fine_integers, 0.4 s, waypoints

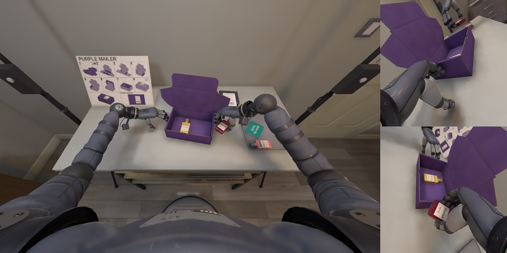R 488 -160 411, -8 7 -99, 68 74 0, 43, tips 15 16 124, 21 75 126, 4 75 125, -13 74 121, -28 72 109. L 561 172 333, 4 -38 -93, -31 88 -37, 78, tips 15 -1 124, 21 -93 126, 4 -93 125, -12 -94 121, -28 -95 107. Base. Head 0 54. Camera 123 0 920, 58 0 -81, 0 -100 0
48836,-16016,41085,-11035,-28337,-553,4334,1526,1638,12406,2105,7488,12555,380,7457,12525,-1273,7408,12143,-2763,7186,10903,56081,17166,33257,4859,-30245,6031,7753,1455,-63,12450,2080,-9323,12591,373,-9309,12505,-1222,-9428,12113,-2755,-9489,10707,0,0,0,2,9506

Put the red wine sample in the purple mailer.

51805,-5312,39960,-3721,-30119,-198,2884,1519,4062,11883,2092,6294,12337,405,6676,12334,-1227,7097,12131,-2734,7154,10899,56110,17184,33233,4856,-30238,6041,7752,1424,-14,12449,2087,-9345,12589,358,-9278,12506,-1219,-9429,12110,-2757,-9501,10721,3,0,0,-23,9502
